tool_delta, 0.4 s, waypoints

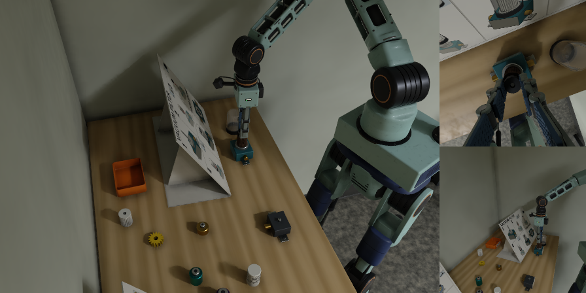R 80 890 990, 0 100 0, -12 0 99, 25. Camera 1001, 0 70 71, 100 -1 0

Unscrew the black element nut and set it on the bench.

R500500500499500501513
